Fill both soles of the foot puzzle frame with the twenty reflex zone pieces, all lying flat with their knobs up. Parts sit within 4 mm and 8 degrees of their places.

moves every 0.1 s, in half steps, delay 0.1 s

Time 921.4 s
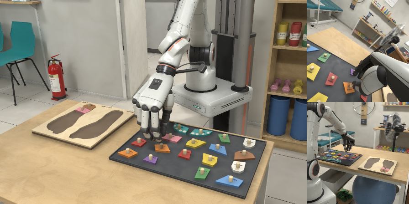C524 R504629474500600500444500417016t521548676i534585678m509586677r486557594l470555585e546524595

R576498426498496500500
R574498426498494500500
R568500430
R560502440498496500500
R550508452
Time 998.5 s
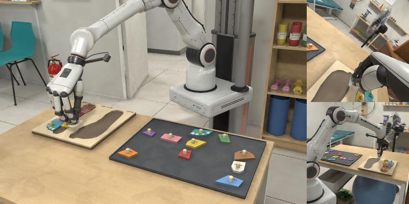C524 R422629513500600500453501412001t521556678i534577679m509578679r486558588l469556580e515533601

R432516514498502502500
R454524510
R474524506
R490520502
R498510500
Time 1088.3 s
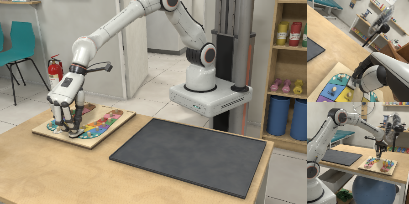C524 R425636506499600500453500412002t521555677i534577679m509578678r486558588l470556579e513535597

R502506504498492504500
R502510504
R502510502500500500500
R500506502
R500502502500502500500
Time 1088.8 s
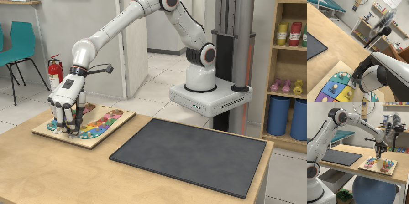C524 R425638506498600499458498409002t521555677i534577679m509578678r486558588l470556579e513536597

hold
hold
Rt500501499
Rt500501500i500499500m500499500
Rt500499500i500501500m500501500
Rt500499500i500502500m500502500
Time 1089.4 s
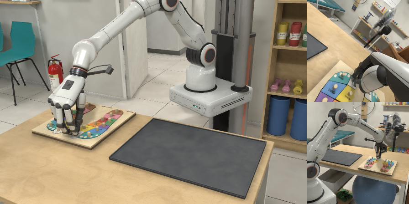C524 R425639506498600499457498410002t521554676i534577679m509578678r486558588l470556579e513536597

Rt500498500i500503500m500503500
Rt500498500i500503500m500503500
Rt500496500i500505500m500504500r500500501l500500501
Rt500497500m500502500r500500503l500500502
Rl500500502
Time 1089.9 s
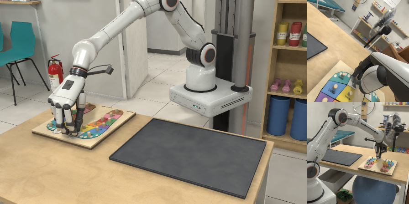C524 R425639506498600499457498410009t521551677i534581679m509583678r486558588l470557580e513536597

Rr500500503l500500502
R502496502r500500503l500500502
R502488502
R502476502t501498500i500501500m500502500r500499502l501499502
R502462504
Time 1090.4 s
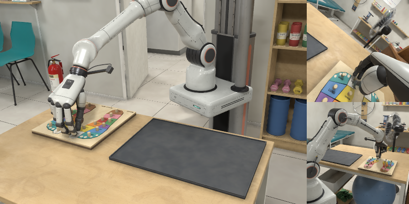C524 R426637506498600499457498410013t521549677i534584679m509583678r486558593l469556583e513536597

R506452506t500498500i500502500
R514438514t500494500i500507500m500506500
R522426520t500488500i500512500m500512500
R532424532t500484500i500515500m500516500
R542428540500500498500t500483500i500517500m500517500
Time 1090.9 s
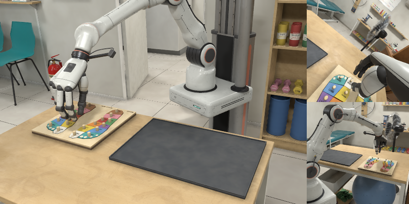C524 R429622509497600498457497410033t521539677i534594679m509594678r486557594l470555584e519530602

R550434550t500487500i500513500m500513500
R556444552
R550458546
R538472536
R522488520
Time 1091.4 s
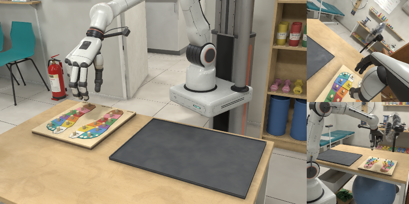C524 R442607521497600497456496410064t521524677i534609679m509610678r486557594l470555584e534521614

hold
hold
R500500502
hold
hold
